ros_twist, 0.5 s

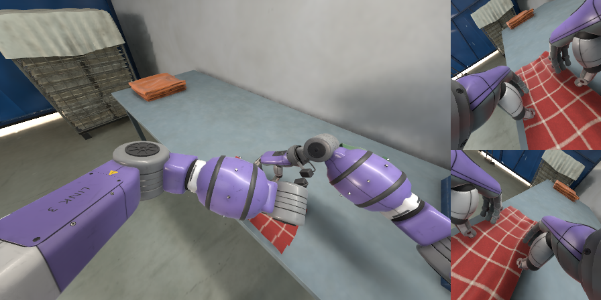R 494 -147 838, -9 8 -99, 61 79 1, 39, tips 15 20 124, 21 74 125, 4 74 125, -13 75 122. L 409 -72 837, 10 -7 -99, -72 -70 -2, 39, tips 15 -19 124, 21 -74 126, 4 -74 125, -12 -75 122. Base. Head 0 45. Camera 171 0 1305, 71 0 -71, 0 -100 0

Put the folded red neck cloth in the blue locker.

right_twist: {linear: {x: -0.003, y: 0.006, z: -0.032}, angular: {x: 0.02, y: -0.02, z: 0.00}}
right_gripper: {position: 0.039}
right_thumb: {thumb_x: 0.000, thumb_y: 0.000, thumb_z: 0.000}
right_index: {index_x: 0.000, index_y: 0.000, index_z: 0.000}
right_middle: {middle_x: 0.000, middle_y: 0.000, middle_z: 0.000}
right_ring: {ring_x: 0.000, ring_y: 0.000, ring_z: 0.000}
left_twist: {linear: {x: -0.003, y: 0.009, z: -0.030}, angular: {x: 0.00, y: 0.00, z: -0.01}}
left_gripper: {position: 0.039}
left_thumb: {thumb_x: 0.000, thumb_y: 0.000, thumb_z: 0.000}
left_index: {index_x: 0.000, index_y: 0.000, index_z: 0.000}
left_middle: {middle_x: 0.000, middle_y: 0.000, middle_z: 0.000}
left_ring: {ring_x: 0.000, ring_y: 0.000, ring_z: 0.000}
cmd_vel: {linear: {x: 0.000, y: 0.000}, angular: {z: 0.000}}
head: {pan: 0.00, tilt: 0.00}
